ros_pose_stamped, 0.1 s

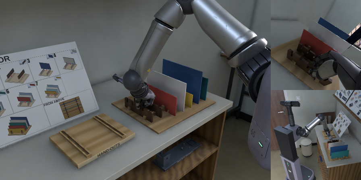R 386 -396 50, 23 -25 -94, -73 -68 0, 11, tips 13 28 104, 20 51 105, 5 51 105, -8 34 56. Base. Camera 365 437 524, 5 -90 -44, -100 -5 0
pose: {position: {x: 0.3857, y: -0.3955, z: 0.0499}, orientation: {x: 0.904, y: -0.392, z: 0.158, w: 0.068}}
gripper: {position: 0.0106}
thumb: {thumb_x: 0.0128, thumb_y: 0.0276, thumb_z: 0.1043}
index: {index_x: 0.0198, index_y: 0.0505, index_z: 0.1054}
middle: {middle_x: 0.0051, middle_y: 0.0510, middle_z: 0.1051}
ring: {ring_x: -0.0083, ring_y: 0.0340, ring_z: 0.0560}
base: {forward: 0.0000, left: 0.0000, turn_left: 0.000}

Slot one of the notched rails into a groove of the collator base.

pose: {position: {x: 0.3858, y: -0.3955, z: 0.0434}, orientation: {x: 0.904, y: -0.391, z: 0.160, w: 0.070}}
gripper: {position: 0.0034}
thumb: {thumb_x: 0.0128, thumb_y: 0.0313, thumb_z: 0.1043}
index: {index_x: 0.0198, index_y: 0.0455, index_z: 0.1053}
middle: {middle_x: 0.0051, middle_y: 0.0461, middle_z: 0.1051}
ring: {ring_x: -0.0083, ring_y: 0.0335, ring_z: 0.0559}
